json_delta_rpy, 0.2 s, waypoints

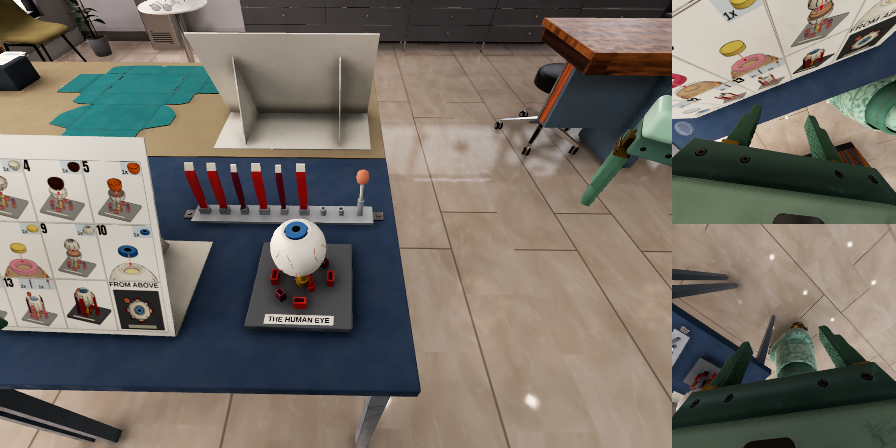R 454 -352 221, 1 -1 -100, -56 -83 0, 93. L 357 456 122, -1 0 -100, -58 -82 1, 61. Base. Camera 181 2 487, 67 2 -74, 3 -100 0

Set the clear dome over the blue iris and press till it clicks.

{"right": {"position": {"x": 0.2, "y": 0.0, "z": -0.1}}, "left": {"position": {"x": -5.7, "y": 55.9, "z": -9.3}, "rotation": {"roll": 0.5, "pitch": 0.4, "yaw": -0.5}}}
